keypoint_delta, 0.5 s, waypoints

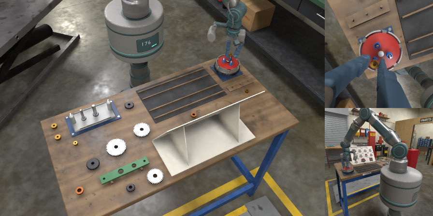R 334 995 1191, 1 100 0, -98 1 19, 24. Base. Camera 1084, -1 77 64, 100 1 0

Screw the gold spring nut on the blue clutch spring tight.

R505501490470500524528499479
